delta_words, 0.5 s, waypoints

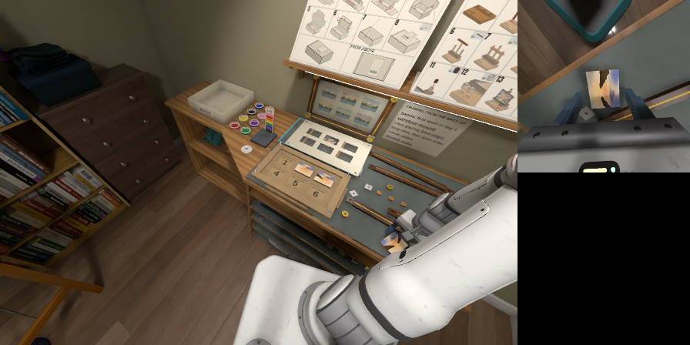R 484 655 220, 0 100 0, -49 0 87, 72. Base. Camera 1526, 0 78 62, 100 0 0

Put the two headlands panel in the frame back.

R down 26 B500500500
